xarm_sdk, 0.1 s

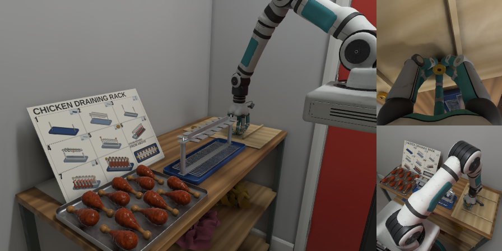R 548 -180 809, 0 0 -100, -34 94 0, 23, tips 0 -19 146, 19 -5 146, 12 16 146, -12 16 146, -19 -6 146. Base. Camera -10 964 1234, 57 -76 -30, -80 -60 2
arm.set_servo_cartesian([547.8, -180.5, 808.8, -179.9, -0.3, -159.9])
arm.set_gripper_position(122)
arm.move_thumb(0.0, -18.7, 146.1)
arm.move_index(18.5, -5.4, 146.3)
arm.move_middle(11.9, 15.7, 145.9)
arm.move_ring(-11.5, 15.9, 146.4)
arm.move_little(-19.3, -6.2, 146.0)
base.move(0.0, 0.0, 0.0)

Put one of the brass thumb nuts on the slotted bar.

arm.set_servo_cartesian([545.7, -168.4, 837.8, -180.3, 0.0, -158.4])
arm.set_gripper_position(42)
arm.move_thumb(0.0, -6.1, 139.8)
arm.move_index(0.5, -0.2, 136.2)
arm.move_middle(1.2, 0.8, 135.8)
arm.move_ring(-0.2, 0.6, 136.2)
arm.move_little(-1.6, 0.2, 135.8)
base.move(-0.1, 0.1, 0.0)
